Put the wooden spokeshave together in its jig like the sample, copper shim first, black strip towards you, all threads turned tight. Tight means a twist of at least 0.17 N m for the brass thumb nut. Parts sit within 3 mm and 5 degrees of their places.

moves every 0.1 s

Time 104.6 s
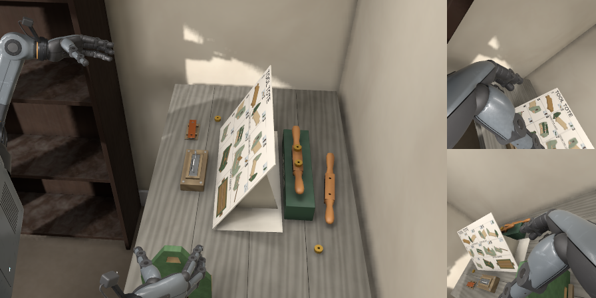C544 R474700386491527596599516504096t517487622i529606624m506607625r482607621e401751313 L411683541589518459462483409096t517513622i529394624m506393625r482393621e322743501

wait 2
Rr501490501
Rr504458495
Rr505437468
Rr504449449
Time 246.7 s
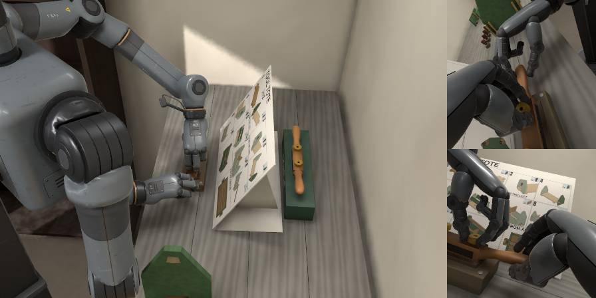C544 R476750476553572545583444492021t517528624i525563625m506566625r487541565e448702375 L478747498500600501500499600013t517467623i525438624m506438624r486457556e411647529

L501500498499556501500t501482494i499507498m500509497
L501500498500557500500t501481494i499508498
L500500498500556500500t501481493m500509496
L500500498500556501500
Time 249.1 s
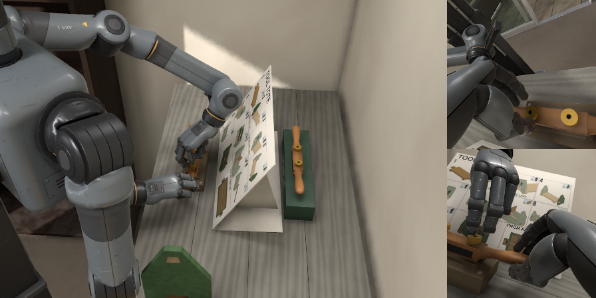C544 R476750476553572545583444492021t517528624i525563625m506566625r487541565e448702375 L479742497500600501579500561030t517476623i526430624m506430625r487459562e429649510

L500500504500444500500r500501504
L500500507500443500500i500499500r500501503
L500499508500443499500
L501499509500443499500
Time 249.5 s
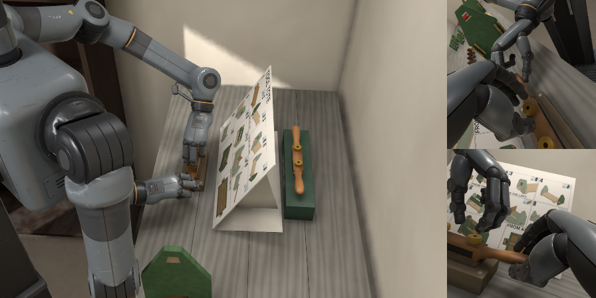C544 R476750476553572545583444492021t517528624i525563625m506566625r487541565e448702375 L479742500499600501507499600030t517477623i526429624m506430625r487460566e414650526

L501499510499443499500r500500501
L501499511500443499500
L501499512500443499500
L502499512500443499500
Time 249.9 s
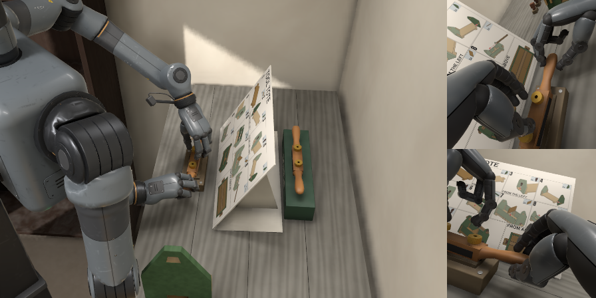C544 R476750476553572545583444492021t517528624i525563625m506566625r487541565e448702375 L480741506499600500430499572031t517477623i526429624m506430625r487460567e396646536

L502499510501443499500
L502499508500444499500
Re500500501 L502499508500446499500e551439483
L502499510501446500500
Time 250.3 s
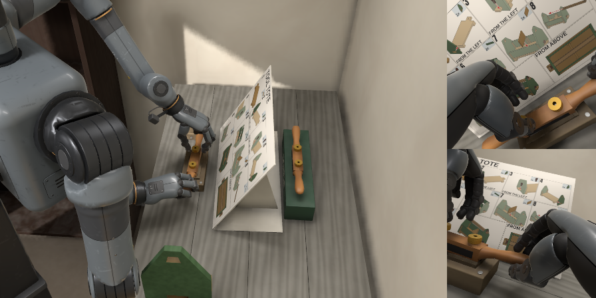C544 R476750476553572545582444491021t517528624i525563625m506566625r487541565e448702375 L481741509500600498400500498031t517477623i526429624m506430625r487460567e404626535

L500499513502447501500
L499499511503447501500e528493481
L498501507503447501500e506519498
L496504502502446501500e493546506
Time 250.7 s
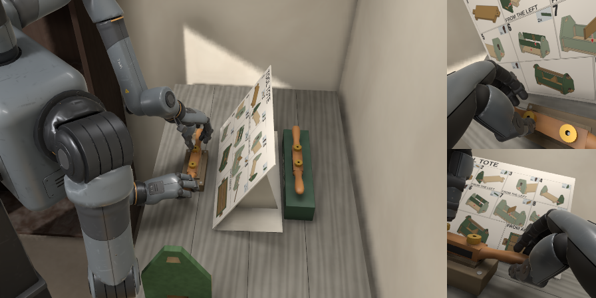C544 R476750476553572545583444491021t517528624i525563625m506566625r487541565e448701375 L482740513501600499431500427031t517477623i526429624m506430625r487460567e416621528

L496505501501444502500e494556502
L497507500501444502500e506548490
L500509499501444501500e517539480
L501508498501444501500e519533476
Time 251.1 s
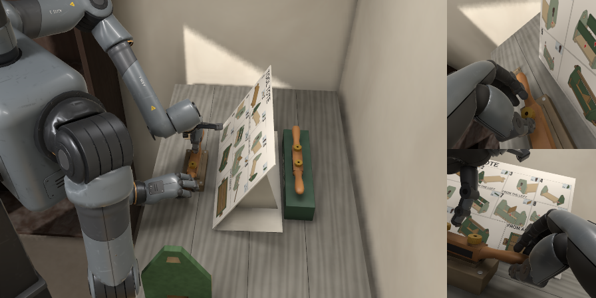C544 R476750476553572545583444492021t517528624i525563625m506566625r487541565e448702375 L481743514500600500508500400031t517477623i526429624m506430625r487460567e417641526

L500506498501444501500e518532474
L499504498501458501500e511523480
L499502498500480500500e506511490
hold
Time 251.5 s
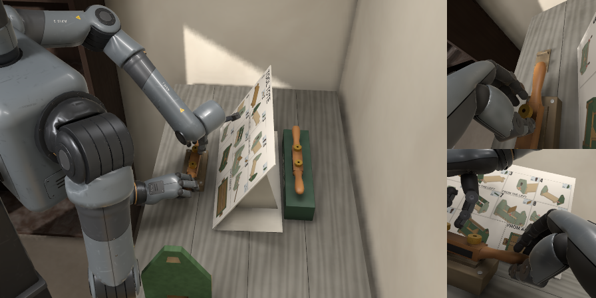C544 R476750476553572545583444492021t517528624i525563625m506566625r487541565e448702375 L481745513500600500555500416031t517477623i526429624m506430625r487460567e422650518

L500500499500500500500
Li500499500m500501500
L500501500500502500500t500495500i500505500m500505500
L500502500500504500500i499510500
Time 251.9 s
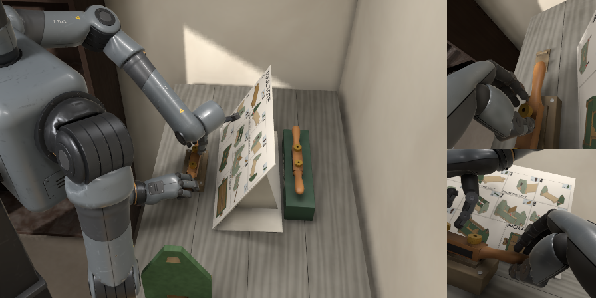C544 R476750476553572545583444492021t517528624i525563625m506566625r487541565e448702375 L481745513500600500553500415026t517474624i525431624m506433625r487460567e422650518

L499502500500505500500m500505500
L499502500500506500500t500496500i500504500m500505500
L500502500500507500500i500499500m500504500
L500501500500509500500t500499500
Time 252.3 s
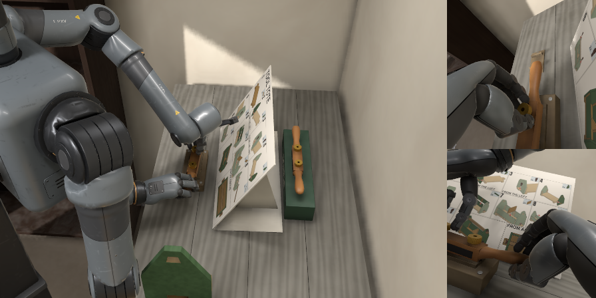C544 R476750476553572545583444492021t517528624i525563625m506566625r487541565e448702375 L481746513500600500544500410017t517471624i525436625m506438625r487460567e422650519

L500500500500514500500t500491497i499506498m500504498r500500498
L500500500500521500500t501485495i499509498m500507497r500500497
L500500500500534500500t501487496m500506497e493482513
L500500500499547500500t501486496i499508498m500507497r500500497
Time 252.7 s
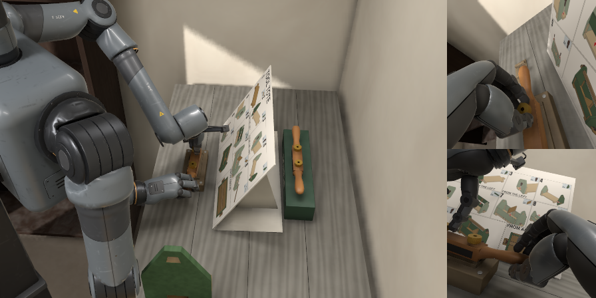C544 R476750476553572545583444492021t517528624i525563625m506566625r487541565e448702375 L481746513500600500505500400013t518469623i525439624m506439624r487460564e419646523

L500500500499554500500t501483494i499509497m500508496r500500497e484474520
L500500500499556500500t501481493r500500497
L500500499499557500500t502480492i499510496m500508496r500500497e471484522
L500500499498557500500t502477492i499512496m500510496r500500497e464493522
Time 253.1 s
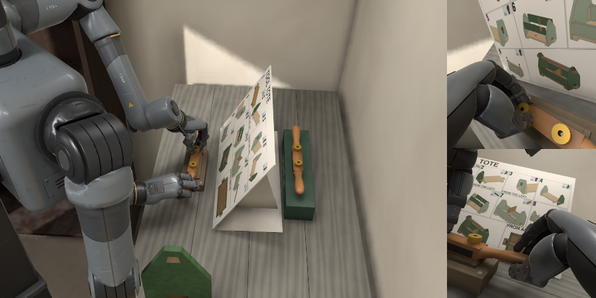C544 R476750476553572545583444492021t517528624i525563625m506566625r487541565e448702375 L481746513499600501429500429012t518468622i525439624m506439624r487460560e411637531

L500500499498557499500i499513496m500511496
L500500499498557499500t502477492r500499498
L500500498499557499500t502478492i499512496m500510496r500499498
L500500498499557499500t502481493i499510496m500508496
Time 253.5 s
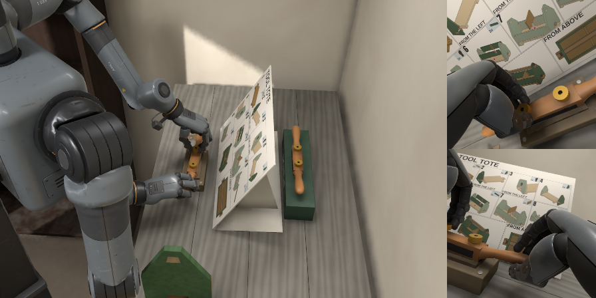C544 R476750476553572545583444492021t517528624i525563625m506567625r487541565e448702375 L481746513500600501400500506012t517468623i525440624m506439624r487459557e398635537

L500501498498556500500t501484495i499508497m500507497r500499499
L499501499499556501500t501486496i499507498m500506498
L499501499499557501500t501487496i500506498m500505498r500499499
L500501499499557500500
